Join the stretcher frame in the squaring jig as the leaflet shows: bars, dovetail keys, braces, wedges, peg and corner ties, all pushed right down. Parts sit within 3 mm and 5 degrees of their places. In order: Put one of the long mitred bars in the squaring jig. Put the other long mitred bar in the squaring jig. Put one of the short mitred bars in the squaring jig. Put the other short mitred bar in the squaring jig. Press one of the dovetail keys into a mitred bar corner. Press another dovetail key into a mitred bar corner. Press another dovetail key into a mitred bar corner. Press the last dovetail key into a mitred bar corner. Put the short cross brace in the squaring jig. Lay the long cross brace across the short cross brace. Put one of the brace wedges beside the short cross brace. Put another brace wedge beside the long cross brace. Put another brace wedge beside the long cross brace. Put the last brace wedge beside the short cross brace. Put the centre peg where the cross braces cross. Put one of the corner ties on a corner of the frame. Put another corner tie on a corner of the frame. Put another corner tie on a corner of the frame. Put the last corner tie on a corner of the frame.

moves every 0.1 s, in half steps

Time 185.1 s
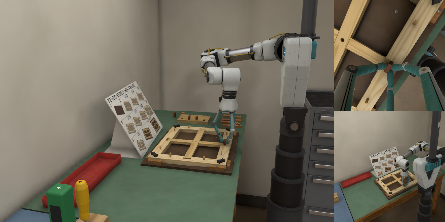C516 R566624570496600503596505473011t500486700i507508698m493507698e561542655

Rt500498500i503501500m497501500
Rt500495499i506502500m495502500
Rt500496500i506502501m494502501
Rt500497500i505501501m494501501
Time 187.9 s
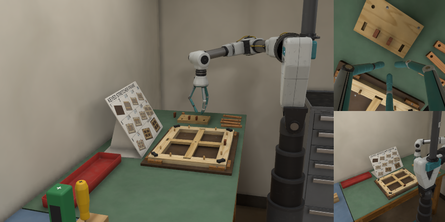C516 R548615660499600500596501472028t500480700i517511699m483510700e624528703

R479508605
R486518573
R492524540
R499520514
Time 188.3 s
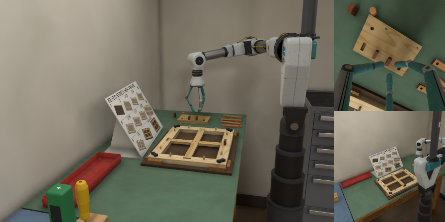C516 R545617675500600500596499472028t500480700i518511699m483510700e627529703

R500510502
hold
hold
hold
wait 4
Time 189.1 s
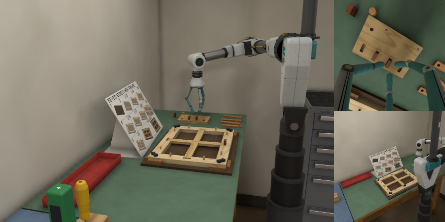C516 R544619675500600500596500472028t500480700i518511699m483510700e627530703

R502510496
R502524494
R502536494
R502538496e500506500
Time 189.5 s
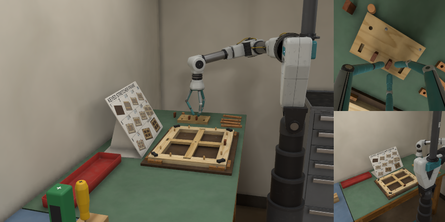C516 R544622675500600500596500472028t500480700i518511699m483510700e626531703

R502530498
R502520498500498502500
hold
hold
